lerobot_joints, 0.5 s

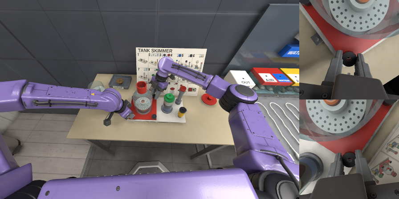R joints 83 25 92 73 -47 -100 -50, 548 -58 838, -19 25 -95, 79 61 0, 25. L joints 119 42 50 127 -80 -54 47, 421 91 839, 20 -24 -95, -76 -65 1, 26. Torso joints 677. Base. Head -3 54. Camera 123 -4 1383, 59 -3 -81, -5 -100 0
{"right_j1.pos": 82.8, "right_j2.pos": 24.5, "right_j3.pos": 91.5, "right_j4.pos": 72.8, "right_j5.pos": -46.7, "right_j6.pos": -100.5, "right_j7.pos": -49.7, "right_grip.pos": 27, "left_j1.pos": 119.4, "left_j2.pos": 42.1, "left_j3.pos": 50.2, "left_j4.pos": 127.4, "left_j5.pos": -79.6, "left_j6.pos": -54.0, "left_j7.pos": 46.9, "left_grip.pos": 28, "t1.pos": 676.7, "forward.pos": 0.0, "left.pos": 0.0, "turn_left.pos": 0.0, "pan.pos": -2.9, "tilt.pos": 54.0}

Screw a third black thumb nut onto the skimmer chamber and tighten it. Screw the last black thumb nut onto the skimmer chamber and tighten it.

{"right_j1.pos": 81.4, "right_j2.pos": 22.8, "right_j3.pos": 91.3, "right_j4.pos": 70.2, "right_j5.pos": -47.1, "right_j6.pos": -101.7, "right_j7.pos": -57.3, "right_grip.pos": 0, "left_j1.pos": 116.7, "left_j2.pos": 42.7, "left_j3.pos": 50.2, "left_j4.pos": 125.9, "left_j5.pos": -79.2, "left_j6.pos": -52.3, "left_j7.pos": 36.1, "left_grip.pos": 0, "t1.pos": 676.5, "forward.pos": 0.0, "left.pos": 0.0, "turn_left.pos": 0.0, "pan.pos": -2.9, "tilt.pos": 54.0}
